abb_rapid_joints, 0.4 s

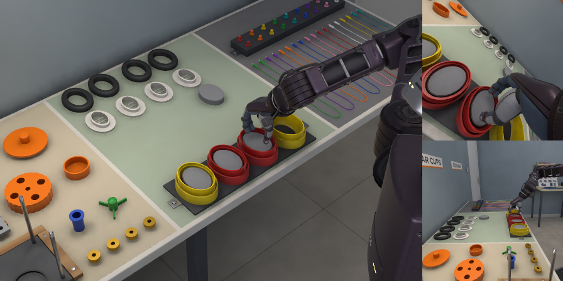R joints 90 109 -113 128 36 -62 82, 310 -462 62, 0 0 -100, 70 -71 0, 39, tips 13 14 105, 20 66 106, 5 66 105, -8 34 55, -18 32 50. Torso joints 628. Base. Camera 311 667 1061, 7 -74 -67, -100 -9 -1
MoveAbsJ [89.7,109.0,-112.8,127.9,36.5,-61.8,82.3], vmax, fine, tool0;
g_MoveTo 39.4;
Set_thumb [12.7,13.7,104.7];
Set_index [19.9,65.7,105.6];
Set_middle [5.5,65.7,105.3];
Set_ring [-8.3,33.6,55.3];
Set_little [-18.0,32.5,49.7];
Set_torso [628.4];
Set_base [0.0,0.0,0.0];

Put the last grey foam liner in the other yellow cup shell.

MoveAbsJ [89.6,107.5,-110.5,122.2,40.4,-59.2,77.8], vmax, fine, tool0;
g_MoveTo 60.2;
Set_thumb [12.7,-2.7,104.7];
Set_index [19.9,80.8,105.6];
Set_middle [5.5,80.8,105.3];
Set_ring [-8.4,33.6,55.4];
Set_little [-17.2,32.3,49.0];
Set_base [0.0,0.1,0.0];
